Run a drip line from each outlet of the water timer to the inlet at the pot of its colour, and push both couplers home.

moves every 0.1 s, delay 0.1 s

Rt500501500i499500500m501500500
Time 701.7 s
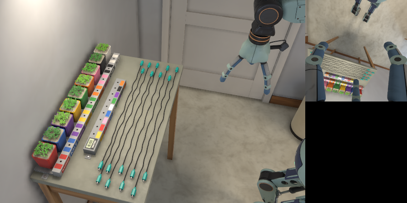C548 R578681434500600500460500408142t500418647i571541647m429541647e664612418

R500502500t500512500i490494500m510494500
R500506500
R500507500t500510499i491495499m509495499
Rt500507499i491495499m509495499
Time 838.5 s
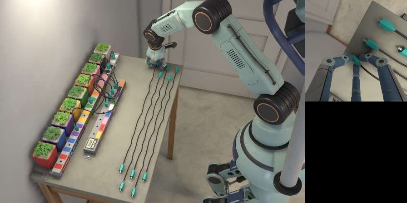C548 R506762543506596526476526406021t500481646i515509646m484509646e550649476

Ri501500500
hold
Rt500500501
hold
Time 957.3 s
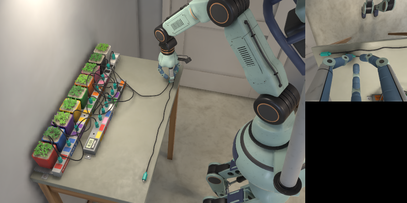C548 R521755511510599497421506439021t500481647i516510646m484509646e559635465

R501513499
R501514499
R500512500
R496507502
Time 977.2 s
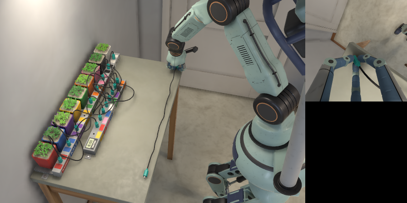C548 R530758534509593535476536410011t500485646i511506646m489505646e561634466

R498490495t500510495i486493492m515493491
Ri484493491m516492491
Rt500511495i483492491m517492490
Rt500512494i482492490m518491489
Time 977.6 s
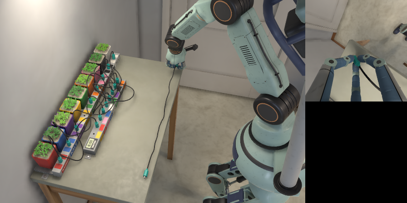C548 R529755532509593535476536410010t500486646i511506646m490505646e562633465

Ri482491489m519491488
R499496499500501500500t500513493i481491488m520491487
R496487497499502500500t500514493i480490487m521490487
R489475492497505501500t500515492i479490486m522490486
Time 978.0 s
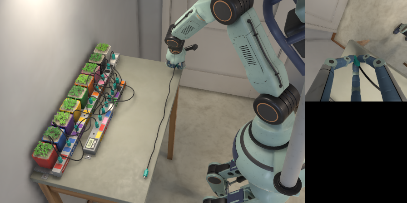C548 R529753532510593534475536410009t500486646i511506646m490505646e562632463

R481464486494510501500i478490485m523489485
R472458480492513502500t500516491i477489484m523489484
R464459474490516504500i476489484m524488483
R458464470490518505500t500517491i475488483m525488482
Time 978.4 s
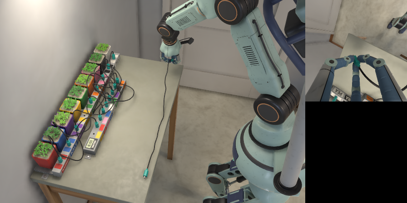C548 R521740526511596526463528411009t500487645i511506645m490505646e564629459

R454471467489519506500t500518490i474488482m526487481
R451477465489520507500t500518489i473487481m527487480
R450482463489520508500t500519489i472487480m528486479
R449486462490521509500i472486479m529486478
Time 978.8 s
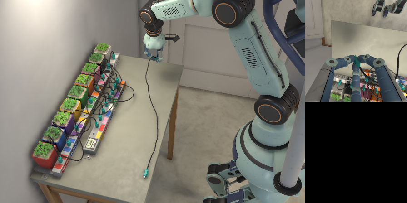C548 R499726510506600507435509424008t500487645i510506645m490505646e559631456

R448490461490522510500t500520488i471486478m530485477
R449493461491522511500t500521487i470485476m531485475
R448496461492522512500
R448499461493522513500t500522486i469485474m532484473
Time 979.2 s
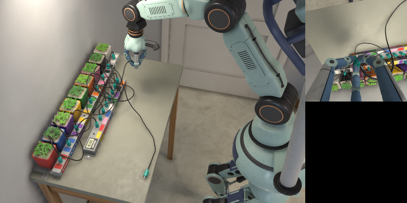C548 R477721492492599494415490448008t500488645i510506645m490505646e553634454

R448503461494521513500i468484473m533484472
R448506460495521513500t500523485i467484472m533484471
R449509460496520513500m534483470
R450513461497519513500t500524484i466483470m535483469
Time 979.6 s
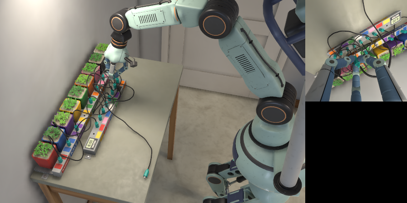C548 R457722477474596491407473474008t500488645i510506645m490505645e549636450

R450519461498518512500
R455525465499516511500t500525483i465482468m536482467
R464531472500513510500t500526483i464482467m537482466
R476532481500509507500t500526482i463482466m537481465
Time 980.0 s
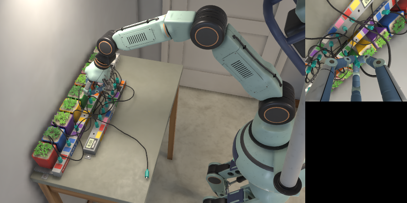C548 R434731460456590499410456502007t500488645i510506645m491506645e539643442

R488527490t500527481i463481464m538481463
R495519496
R498509499500500501500t500528480i462480462m539480461
R500503500i461480461m539480460
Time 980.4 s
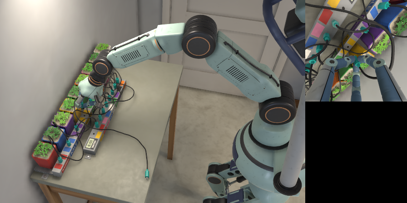C548 R429741456452588501412452507007t500488644i510506645m491506645e536647441

Rt500529479i460480460m540480458
hold
hold
R500506499501504499500
